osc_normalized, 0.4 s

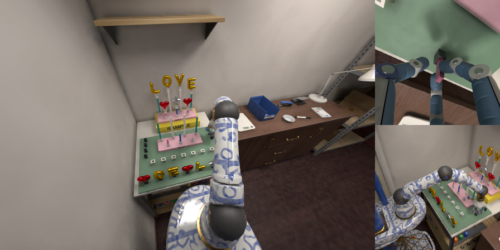R 588 -216 79, 0 0 -100, 100 -1 0, 15, tips 0 -23 147, 11 4 143, -11 4 143. Base. Head -14 45. Camera 20 131 813, 68 -17 -71, -24 -97 0

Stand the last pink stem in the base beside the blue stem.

[0.000, 0.036, 0.257, 0.000, 0.000, 0.000, 0.99, 0.000, 0.000, 0.000, 0.000, 0.000, 0.000, 0.000, 0.000, 0.000, 0.000, 0.000, 0.000, 0.000, 0.000]
